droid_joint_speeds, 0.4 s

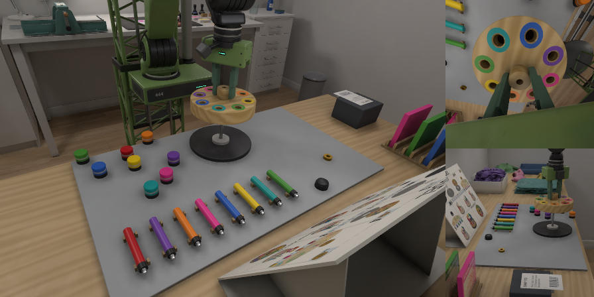R joints 7 22 120 0 38 -128, 675 -79 161, 0 0 -100, -86 -51 0, 34. Torso joints 575. Base. Camera 1202 -453 442, -66 48 -57, 55 83 6

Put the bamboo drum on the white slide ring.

[0.00, 0.02, 0.02, 0.02, -0.02, 0.05, 1.00, 0.000, 0.000, 0.000, 0.000]
